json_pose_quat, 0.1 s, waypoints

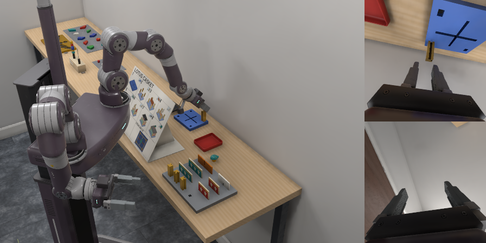R 369 -309 276, 97 24 -7, -24 97 5, 94. L 350 533 86, 40 53 -75, -80 59 0, 34. Base. Camera 864 -1217 1238, -28 78 -56, 95 32 -2
{"right": {"position": [0.369, -0.309, 0.276], "rotation": [0.674, -0.070, 0.729, 0.102], "gripper": 0.094}, "left": {"position": [0.350, 0.533, 0.086], "rotation": [0.318, -0.421, 0.835, 0.159], "gripper": 0.034}, "base": [0.000, 0.000, 0.000]}

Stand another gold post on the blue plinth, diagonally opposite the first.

{"right": {"position": [0.369, -0.310, 0.276], "rotation": [0.673, -0.073, 0.728, 0.105]}, "left": {"position": [0.400, 0.502, 0.103], "rotation": [0.317, -0.421, 0.835, 0.159]}}
